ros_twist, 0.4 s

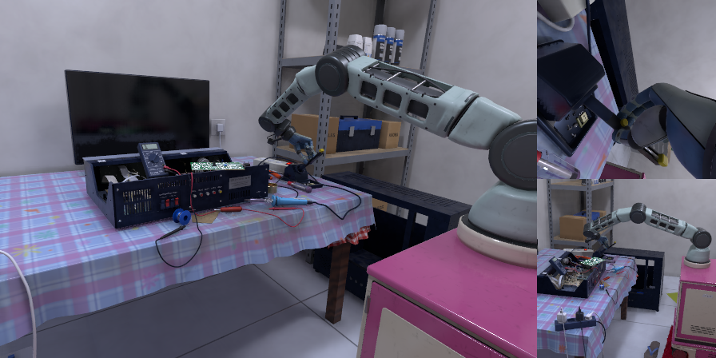R 960 -156 101, -64 2 -77, -3 -100 1, 12, tips 13 27 105, 20 52 105, 5 52 105, -9 36 47, -18 35 43. Camera 72 708 347, 77 -58 -26, -59 -80 5

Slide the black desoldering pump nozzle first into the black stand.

twist: {linear: {x: 0.027, y: -0.001, z: -0.024}, angular: {x: 0.00, y: 0.00, z: 0.00}}
gripper: {position: 0.000}
thumb: {thumb_x: 0.000, thumb_y: 0.000, thumb_z: 0.000}
index: {index_x: 0.000, index_y: 0.000, index_z: 0.000}
middle: {middle_x: 0.000, middle_y: 0.000, middle_z: 0.000}
ring: {ring_x: 0.000, ring_y: 0.000, ring_z: 0.000}
little: {little_x: 0.000, little_y: 0.000, little_z: 0.000}
